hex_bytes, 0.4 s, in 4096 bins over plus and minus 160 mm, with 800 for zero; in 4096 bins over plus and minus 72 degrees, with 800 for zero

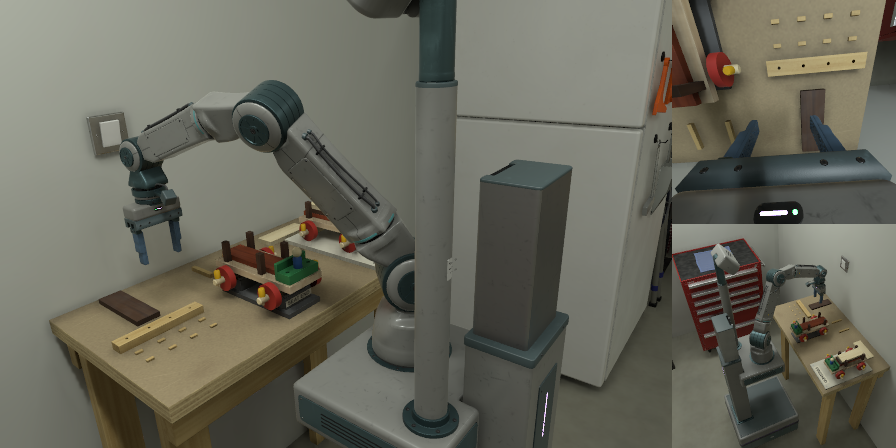R -410 439 1055, 1 100 0, -64 1 -76, 72. Base. Camera 575, -2 35 94, 100 5 0

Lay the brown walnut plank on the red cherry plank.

5D1A96AE5800800800587800800800
